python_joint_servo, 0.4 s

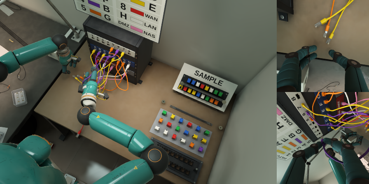R joints 85 55 -78 125 4 -58 -62, 540 -5 302, 85 47 -23, -40 29 -87, 13, tips 0 -9 145, 12 9 144, -12 33 147. L joints 78 36 -65 49 79 -84 36, 603 219 61, -2 1 -100, -99 -15 2, 31, tips 0 24 145, 12 -24 146, -12 -23 147. Torso joints 481. Base. Camera 160 -395 1171, 40 17 -90, 46 -89 3
right.servo_j([1.478, 0.956, -1.367, 2.185, 0.077, -1.020, -1.084])
right.gripper.move(0.013)
right.move_thumb(0.000, -0.009, 0.145)
right.move_index(0.012, 0.009, 0.144)
right.move_middle(-0.012, 0.033, 0.147)
left.servo_j([1.366, 0.627, -1.128, 0.855, 1.375, -1.468, 0.633])
left.gripper.move(0.031)
left.move_thumb(0.000, 0.024, 0.145)
left.move_index(0.012, -0.024, 0.146)
left.move_middle(-0.012, -0.023, 0.147)
torso.move(0.481)
base.move(0.000, 0.000, 0.000)

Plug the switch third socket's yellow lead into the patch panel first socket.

right.servo_j([1.502, 0.845, -1.338, 1.851, 0.174, -0.845, -1.026])
right.gripper.move(0.000)
right.move_thumb(0.000, 0.006, 0.138)
right.move_index(0.012, -0.012, 0.133)
left.servo_j([1.366, 0.627, -1.129, 0.861, 1.370, -1.463, 0.636])
